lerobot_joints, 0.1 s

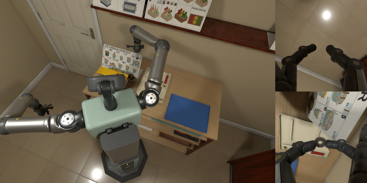R joints 122 36 -130 74 -78 28 141, 620 -357 300, 1 -1 -100, 95 -32 2, 16, tips 0 -19 129, 23 86 142, 0 15 131, -23 82 143. L joints 97 79 -124 93 -63 -1 95, 420 545 52, 1 1 -100, -99 15 -1, 19, tips 0 19 145, 23 -102 129, 0 -17 147, -23 -103 129. Torso joints 843. Base. Camera -336 11 1327, 49 -20 -85, -34 -94 3
{"right_j1.pos": 121.9, "right_j2.pos": 36.4, "right_j3.pos": -129.6, "right_j4.pos": 74.5, "right_j5.pos": -78.0, "right_j6.pos": 28.3, "right_j7.pos": 141.0, "right_grip.pos": 13, "right_thumb_x.pos": 0.0, "right_thumb_y.pos": -19.0, "right_thumb_z.pos": 128.9, "right_index_x.pos": 23.0, "right_index_y.pos": 86.3, "right_index_z.pos": 141.7, "right_middle_x.pos": 0.0, "right_middle_y.pos": 14.6, "right_middle_z.pos": 130.6, "right_ring_x.pos": -23.0, "right_ring_y.pos": 82.3, "right_ring_z.pos": 142.6, "left_j1.pos": 97.2, "left_j2.pos": 78.9, "left_j3.pos": -124.0, "left_j4.pos": 93.2, "left_j5.pos": -62.6, "left_j6.pos": -0.8, "left_j7.pos": 95.0, "left_grip.pos": 15, "left_thumb_x.pos": 0.0, "left_thumb_y.pos": 19.1, "left_thumb_z.pos": 144.9, "left_index_x.pos": 23.0, "left_index_y.pos": -102.4, "left_index_z.pos": 129.3, "left_middle_x.pos": 0.0, "left_middle_y.pos": -17.4, "left_middle_z.pos": 147.0, "left_ring_x.pos": -23.0, "left_ring_y.pos": -102.6, "left_ring_z.pos": 129.0, "t1.pos": 842.9, "forward.pos": 0.0, "left.pos": 0.0, "turn_left.pos": 0.0}

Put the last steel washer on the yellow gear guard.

{"right_j1.pos": 121.5, "right_j2.pos": 31.6, "right_j3.pos": -128.7, "right_j4.pos": 75.5, "right_j5.pos": -75.8, "right_j6.pos": 29.9, "right_j7.pos": 141.5, "right_grip.pos": 1, "right_thumb_x.pos": 0.0, "right_thumb_y.pos": -15.2, "right_thumb_z.pos": 126.8, "right_index_x.pos": 23.0, "right_index_y.pos": 90.3, "right_index_z.pos": 138.4, "right_middle_x.pos": 0.0, "right_middle_y.pos": 10.5, "right_middle_z.pos": 128.4, "right_ring_x.pos": -23.0, "right_ring_y.pos": 82.0, "right_ring_z.pos": 142.8, "left_j1.pos": 97.2, "left_j2.pos": 79.0, "left_j3.pos": -123.9, "left_j4.pos": 93.2, "left_j5.pos": -62.7, "left_j6.pos": -0.8, "left_j7.pos": 95.0, "left_grip.pos": 15, "left_thumb_x.pos": 0.0, "left_thumb_y.pos": 18.7, "left_thumb_z.pos": 144.8, "left_index_x.pos": 23.0, "left_index_y.pos": -102.4, "left_index_z.pos": 129.8, "left_middle_x.pos": 0.0, "left_middle_y.pos": -17.5, "left_middle_z.pos": 147.0, "left_ring_x.pos": -23.0, "left_ring_y.pos": -103.3, "left_ring_z.pos": 128.2, "t1.pos": 842.5, "forward.pos": 0.0, "left.pos": 0.0, "turn_left.pos": 0.0}
